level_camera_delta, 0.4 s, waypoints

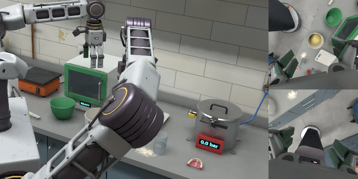R 34 527 1068, 0 100 0, 35 0 -94, 112. L -129 569 1485, 0 100 0, -35 0 94, 110. Camera 929, 3 42 91, 100 -8 0

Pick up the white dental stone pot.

R500500500 L500590485504538528443
